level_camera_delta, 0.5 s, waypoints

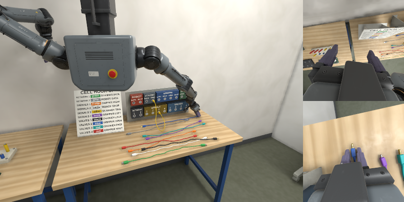R 450 690 1341, 50 85 17, 33 0 -94, 24. L -681 142 1105, 2 99 10, 100 -2 0, 94. Base. Camera 714, 0 38 93, 100 0 0

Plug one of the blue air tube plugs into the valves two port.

R498508500500501500476 L500499500 B500500500
